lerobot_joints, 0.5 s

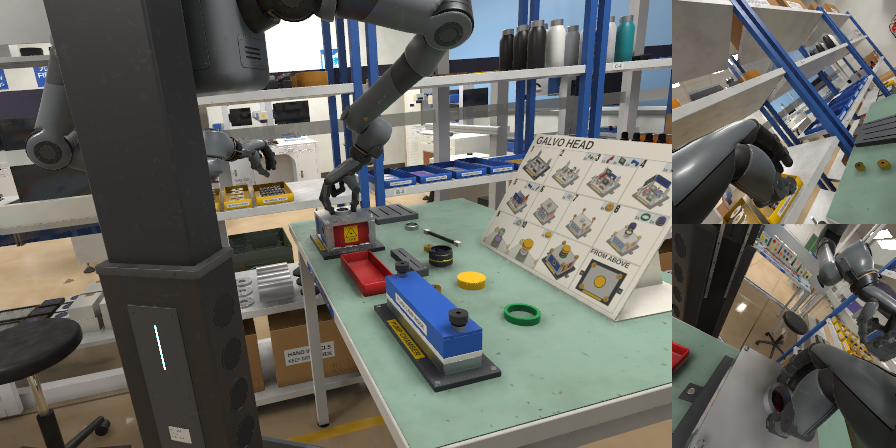R joints 39 73 -78 116 101 -40 -76, 365 -186 105, 3 1 -100, -29 96 0, 41, tips 16 16 124, 26 73 125, 6 74 125, -14 42 57. L joints -10 37 -54 116 -62 -44 88, 436 56 207, 56 -12 -82, -81 14 -57, 12, tips 16 -32 123, 25 -61 124, 6 -61 125, -13 -40 67. Torso joints 860. Base. Camera -687 -522 377, 91 31 -28, 30 -95 -8
{"right_j1.pos": 38.5, "right_j2.pos": 72.7, "right_j3.pos": -77.5, "right_j4.pos": 116.0, "right_j5.pos": 100.8, "right_j6.pos": -40.5, "right_j7.pos": -75.7, "right_grip.pos": 42, "right_thumb_x.pos": 16.4, "right_thumb_y.pos": 16.2, "right_thumb_z.pos": 123.7, "right_index_x.pos": 25.9, "right_index_y.pos": 73.0, "right_index_z.pos": 124.9, "right_middle_x.pos": 5.6, "right_middle_y.pos": 73.6, "right_middle_z.pos": 124.7, "right_ring_x.pos": -13.5, "right_ring_y.pos": 42.4, "right_ring_z.pos": 56.9, "left_j1.pos": -9.6, "left_j2.pos": 37.5, "left_j3.pos": -53.9, "left_j4.pos": 115.6, "left_j5.pos": -61.8, "left_j6.pos": -44.4, "left_j7.pos": 87.9, "left_grip.pos": 13, "left_thumb_x.pos": 16.4, "left_thumb_y.pos": -32.2, "left_thumb_z.pos": 123.2, "left_index_x.pos": 24.8, "left_index_y.pos": -61.1, "left_index_z.pos": 124.1, "left_middle_x.pos": 5.6, "left_middle_y.pos": -61.0, "left_middle_z.pos": 124.5, "left_ring_x.pos": -13.1, "left_ring_y.pos": -39.8, "left_ring_z.pos": 66.5, "t1.pos": 860.3, "forward.pos": 0.0, "left.pos": 0.0, "turn_left.pos": 0.0}

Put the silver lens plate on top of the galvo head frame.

{"right_j1.pos": 39.7, "right_j2.pos": 76.5, "right_j3.pos": -75.9, "right_j4.pos": 120.6, "right_j5.pos": 101.6, "right_j6.pos": -41.9, "right_j7.pos": -73.5, "right_grip.pos": 57, "right_thumb_x.pos": 16.3, "right_thumb_y.pos": 9.8, "right_thumb_z.pos": 123.7, "right_index_x.pos": 27.0, "right_index_y.pos": 81.5, "right_index_z.pos": 124.9, "right_middle_x.pos": 5.6, "right_middle_y.pos": 82.0, "right_middle_z.pos": 124.7, "right_ring_x.pos": -13.5, "right_ring_y.pos": 41.4, "right_ring_z.pos": 61.9, "left_j1.pos": -9.6, "left_j2.pos": 37.5, "left_j3.pos": -53.9, "left_j4.pos": 115.6, "left_j5.pos": -61.8, "left_j6.pos": -44.4, "left_j7.pos": 87.9, "left_grip.pos": 13, "left_thumb_x.pos": 16.4, "left_thumb_y.pos": -32.3, "left_thumb_z.pos": 123.2, "left_index_x.pos": 24.6, "left_index_y.pos": -61.2, "left_index_z.pos": 124.1, "left_middle_x.pos": 5.6, "left_middle_y.pos": -61.1, "left_middle_z.pos": 124.5, "left_ring_x.pos": -13.2, "left_ring_y.pos": -39.8, "left_ring_z.pos": 66.6, "t1.pos": 860.3, "forward.pos": 0.0, "left.pos": 0.0, "turn_left.pos": 0.0}
